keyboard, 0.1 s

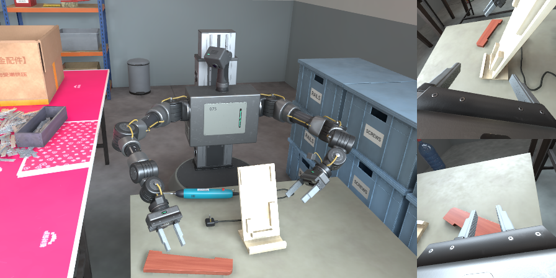R -89 811 916, 44 52 -73, -86 -1 -52, 42. L 342 749 1116, -73 52 -44, -24 41 88, 110. Camera 918, 1 43 91, 100 -2 0

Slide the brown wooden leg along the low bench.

R> a9 f5 s5 i1 e4
